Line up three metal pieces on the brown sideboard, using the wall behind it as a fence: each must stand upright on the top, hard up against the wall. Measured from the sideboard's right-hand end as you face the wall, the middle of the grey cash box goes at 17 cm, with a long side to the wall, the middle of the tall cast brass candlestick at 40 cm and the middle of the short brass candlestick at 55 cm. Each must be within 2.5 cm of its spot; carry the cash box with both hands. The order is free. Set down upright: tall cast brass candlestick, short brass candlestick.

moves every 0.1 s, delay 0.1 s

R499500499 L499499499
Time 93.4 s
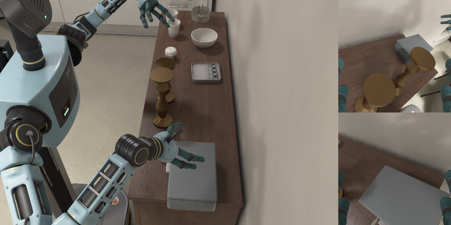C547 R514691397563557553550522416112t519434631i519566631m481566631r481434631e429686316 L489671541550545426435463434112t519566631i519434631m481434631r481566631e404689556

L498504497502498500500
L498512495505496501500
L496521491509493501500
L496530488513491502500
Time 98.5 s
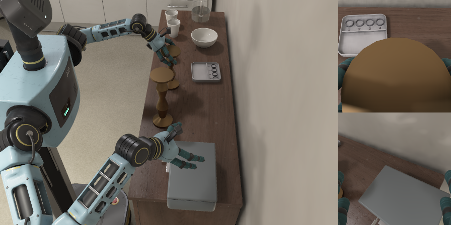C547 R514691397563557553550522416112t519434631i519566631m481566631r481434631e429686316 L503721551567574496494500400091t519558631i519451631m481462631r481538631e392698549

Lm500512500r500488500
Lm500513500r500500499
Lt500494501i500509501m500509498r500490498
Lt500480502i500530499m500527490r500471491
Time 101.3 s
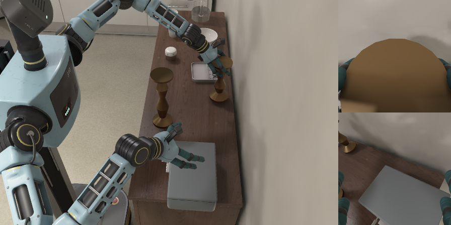C547 R514691397563557553550522416112t519434631i519566631m481566631r481434631e429686316 L560717525568573496494500400076t519549632i519457631m481473631r481530631e455641541

L507499499
L516502498
L523504498
L525505497t500473499m500544476e522516482
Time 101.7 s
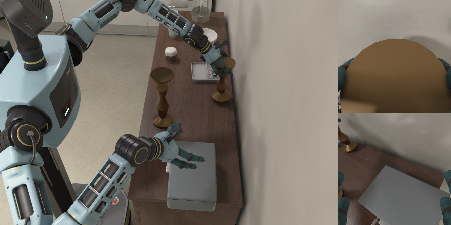C547 R514691397563557553550522416112t519434631i519566631m481566631r481434631e429686316 L564718525568573496494500400076t519549632i519457631m481473631r481530631e457642540

L520503497e521508479
L514500497e517501479
L507499498e513498482
L504501499e511499485
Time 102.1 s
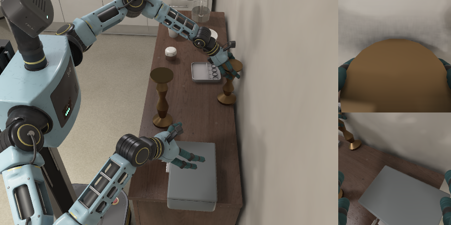C547 R514691398563557553550522416112t519434631i519566631m481566631r481434631e429686316 L571720525568573495494500400076t518549631i519457631m481473631r481530631e463646534

Lm500543477r500454477e508499489
hold
hold
hold
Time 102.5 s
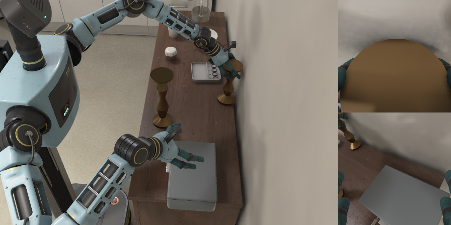C547 R513691397563557553550522416112t519434631i519566631m481566631r481434631e429686316 L571720525567574496494500400076t518549631i519457631m481473631r481530631e466645530

hold
L503502500t500485501i500526497m500526491r500472492
Lt500499500i500502500m500503500r500497500
Lt500502500i500498500m500498500r500502500
Lt500503500i500497500m500497500r500504500
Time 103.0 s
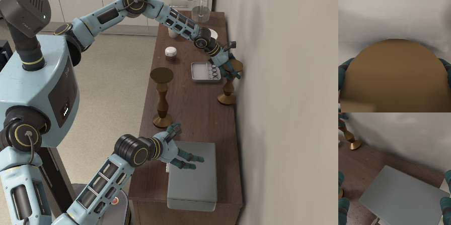C547 R513691397563557553550522416112t519434631i519566631m481566631r481434631e429686316 L571720525568573496494500400080t518551631i519455631m481471631r481532631e466645530

Lt500508501i500492501m500487500r500514500
Lt500513500i500478499m500461497r500536498
L497500500t500515499i500479499m500462498r500541496
L497499500t500509499i500487499m500475498r500530495
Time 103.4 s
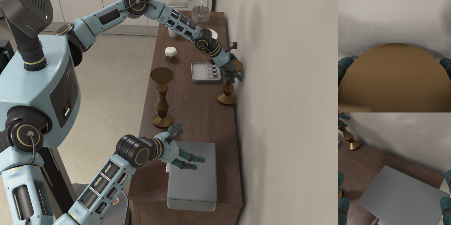C547 R514691397563557553550522416112t519434631i519566631m481566631r481434631e429686316 L573721525569573496494500400105t518562632i519441632m481449632r481553632e466645529

Lt500502500i500497500m500492500r500508499
Lr500495501
L495495500
L487486501t500499500m500501500r500495501
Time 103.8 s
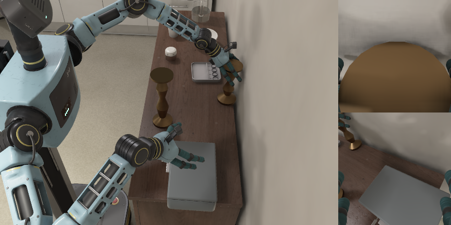C547 R514691397563557553550522416112t519434631i519566631m481566631r481434631e429686316 L572721525569573496494500400112t518567631i519434631m481433631r481569630e466645529

L478475501
L470469501500501500500
L462468502500503500500
L454470503500508501500
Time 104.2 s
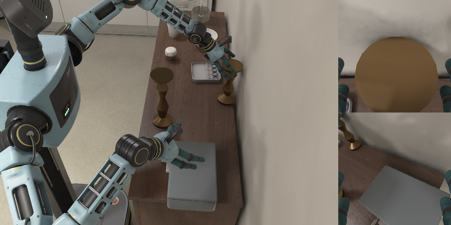C547 R514691397563557553550522416112t519434631i519566631m481566631r481434631e429686316 L565713525569572495493500400112t518566631i519434631m481434631r481566631e461636531

L446473503500512501500
L440476503500516501500
L436477502500517501500
L435478501500518501500e430523545
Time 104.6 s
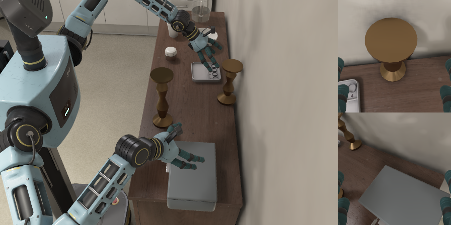C547 R514691397563557553550522416112t519434631i519566631m481566631r481434631e429686316 L546703527568572486479501402112t518566631i519434631m481434631r481566631e444628543

L435478499500520502500e432527536
L436480495500521502500e437524525
L438481491500523502500e444515513
L440482487500524502500e451507505
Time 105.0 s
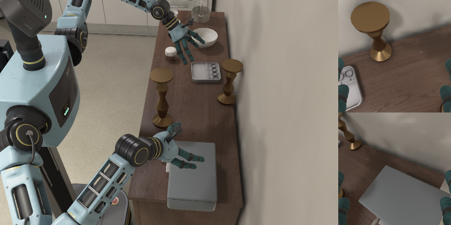C547 R514691397563557553550522416112t519434631i519566631m481566631r481434631e429686316 L523696527563573472458501409112t518566631i519434631m481434631r481566631e419635556

L445484485500524502500
L451486481500524502500
L458489478500524502500
L465492474500525502500
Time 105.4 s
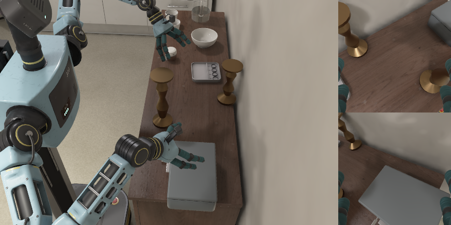C547 R514691397563557553550522416112t519434631i519566631m481566631r481434631e429686316 L505690520552573456434501425112t518566631i519434631m481434631r481566631e403636556

L471495471500525501500
L477497467500525501500
L482499465500524501500
L485500463500523501500
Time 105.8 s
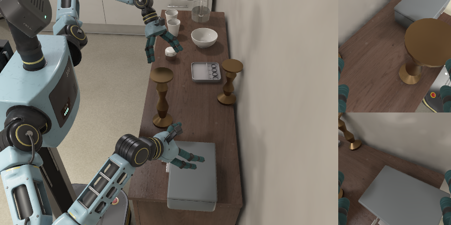C547 R514691397563557553550522416112t519434631i519566631m481566631r481434631e429686316 L495689510536574443415501447112t518566631i519434631m481434631r481566631e400639557

L488501467500521501500
L490501473500517500500
L493500481500512500500
hold
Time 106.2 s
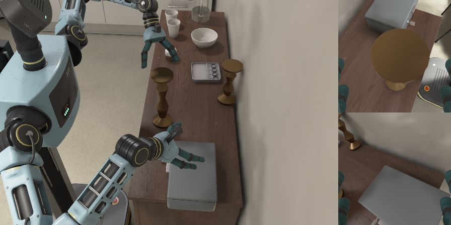C547 R514691397563557553550522416112t519434631i519566631m481566631r481434631e429686316 L491689499521574437405500468112t518566631i519434631m481434631r481566631e407645559

hold
hold
hold
L500507494
L502514489
